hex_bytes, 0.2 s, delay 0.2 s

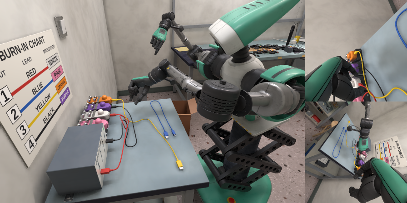R 11 247 1040, -42 91 4, -11 -1 -99, 11, tips 15 28 124, 15 66 126, 7 43 74, -10 40 66, -21 39 59. L -108 392 708, -52 73 -45, 65 0 -76, 16, tips 15 -25 125, 15 -68 126, 6 -44 74, -10 -40 66, -22 -40 59. Base. Camera 489, -2 49 87, 100 4 0

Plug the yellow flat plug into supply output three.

800800800800800800E3A80080080080080080080080080080080080080080080077BA1288B6CD7F06C3D7C800800800800800800800800800800800800800800800800800800
